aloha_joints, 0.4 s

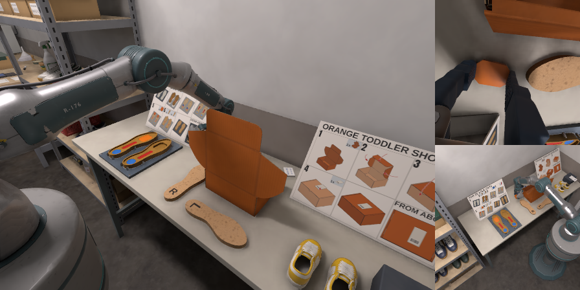R joints 19 73 55 2 59 -80, 685 -212 18, -12 7 -99, -86 50 14, 58. Torso joints 303. Base. Camera -56 -512 613, 78 30 -54, 37 -93 1
[0.324, 1.276, 0.966, 0.038, 1.032, -1.391, 0.64, 0.303, 0.000, 0.000, 0.000]

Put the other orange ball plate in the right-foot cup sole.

[0.315, 1.206, 1.018, 0.040, 1.050, -1.386, 0.54, 0.303, 0.000, 0.000, 0.000]
